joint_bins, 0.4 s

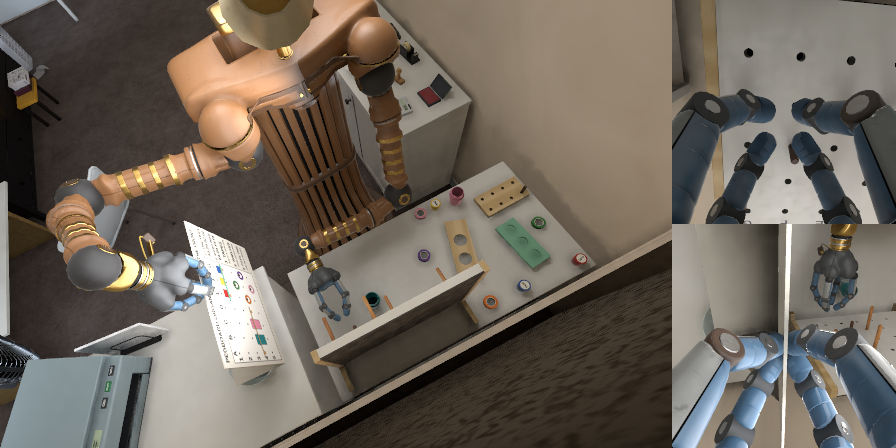R joints 96 104 -60 111 127 -106 -14, 440 -497 1351, 1 22 -98, 75 65 15, 3, tips 0 -10 178, 12 0 178, 0 12 178, -11 0 178. L joints -6 31 -84 95 -50 -94 43, 582 -248 917, 99 -2 -17, -11 65 -75, 28, tips 0 23 179, 24 0 179, 0 -24 179, -24 0 179. Torso joints 354. Base. Camera 854 -187 2141, -43 7 -90, 48 86 -17

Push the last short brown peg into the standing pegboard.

128 128 128 127 128 128 127 0 128 128 128 128 128 128 128 128 128 128 128 128 192 108 100 175 149 123 99 36 128 128 128 128 128 128 128 128 128 128 128 128 128 128 128 128
